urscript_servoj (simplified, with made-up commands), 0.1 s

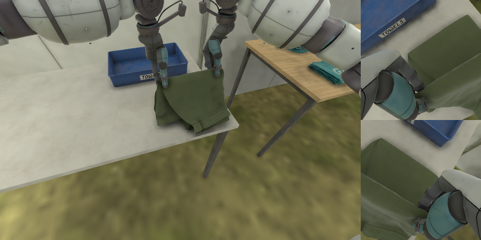R joints 106 56 -64 99 84 -105 40, 676 -312 193, -60 -1 -80, 80 1 -60, 4, tips 22 48 152, 30 72 154, 6 72 153. L joints 128 19 -94 91 97 -88 73, 673 -96 192, -60 -1 -80, -80 -2 60, 3, tips 24 -48 152, 30 -71 154, 5 -72 153. Torso joints 392. Base. Head -17 52. Camera 223 -22 536, 59 -18 -78, -29 -96 0
right: servoj([1.8483, 0.9694, -1.1228, 1.7355, 1.4660, -1.8278, 0.7052])
right: rq_move(247)
right: set_thumb([0.022, 0.048, 0.152])
right: set_index([0.030, 0.072, 0.154])
right: set_middle([0.006, 0.072, 0.153])
left: servoj([2.2348, 0.3334, -1.6482, 1.5942, 1.6914, -1.5362, 1.2768])
left: rq_move(248)
left: set_thumb([0.024, -0.048, 0.152])
left: set_index([0.030, -0.071, 0.154])
left: set_middle([0.005, -0.072, 0.153])
set_torso([0.392])
set_base([0.000, 0.000, 0.0000])
set_head([-0.2988, 0.9009])

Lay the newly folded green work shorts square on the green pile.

right: servoj([1.8374, 0.9289, -1.1429, 1.6595, 1.4404, -1.8143, 0.6684])
right: rq_move(255)
right: set_thumb([0.024, 0.067, 0.145])
right: set_index([0.029, 0.057, 0.148])
right: set_middle([0.007, 0.066, 0.151])
left: servoj([2.2072, 0.3087, -1.6655, 1.5102, 1.6984, -1.5275, 1.2161])
left: rq_move(255)
left: set_thumb([0.024, -0.067, 0.144])
left: set_index([0.030, -0.057, 0.149])
left: set_middle([0.006, -0.065, 0.151])
set_base([0.000, 0.000, 0.0001])
